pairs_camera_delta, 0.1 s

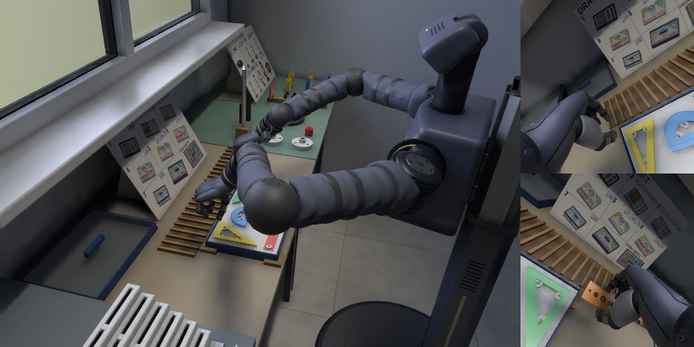R -54 -22 1468, -6 85 53, -97 -18 19, 21, tips 15 20 124, 15 69 125, 6 44 67, -10 40 60, -21 38 54. L -125 109 1172, -3 85 52, 98 12 -14, 9, tips 15 -30 125, 15 -65 125, 7 -43 74, -10 -40 66, -21 -39 60. Base. Camera 816, 3 -85 -52

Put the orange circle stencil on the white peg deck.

R: position x=+26 y=+16 z=-30 rotation rx=-0.2 ry=+0.1 rz=-0.3 grip=-15 thumb thumb_x=+0 thumb_y=+7 thumb_z=-1 index index_x=+1 index_y=-7 index_z=-1 middle middle_x=+0 middle_y=+0 middle_z=+0 ring ring_x=+0 ring_y=+0 ring_z=+0 little little_x=+1 little_y=+0 little_z=+0 | L: position x=+0 y=-1 z=-1 grip=+1 thumb thumb_x=+0 thumb_y=+0 thumb_z=+0 index index_x=+0 index_y=+0 index_z=+0 middle middle_x=+0 middle_y=+0 middle_z=+0 ring ring_x=+0 ring_y=+0 ring_z=+0 little little_x=+0 little_y=+0 little_z=+0
